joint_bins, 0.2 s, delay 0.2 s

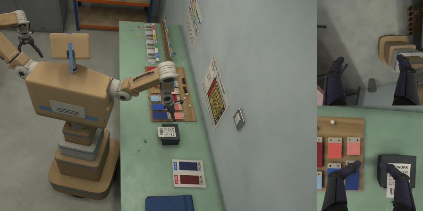R joints 4 140 -63 139 -21 -17 -86, 130 -602 119, 9 -37 -92, -96 -26 1, 46, tips 0 -31 146, 0 31 146. L joints -8 132 18 124 -67 35 -128, 290 414 235, 0 0 -100, 0 -100 0, 126, tips 0 75 146, 0 -74 147. Torso joints 450. Base. Camera -915 -454 1528, 62 -2 -79, 16 -98 15

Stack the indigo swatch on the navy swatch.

96 105 163 120 113 114 145 92 128 128 128 128 128 128 128 128 128 128 128 128 128 255 128 128 128 128 128 128 128 128 128 128
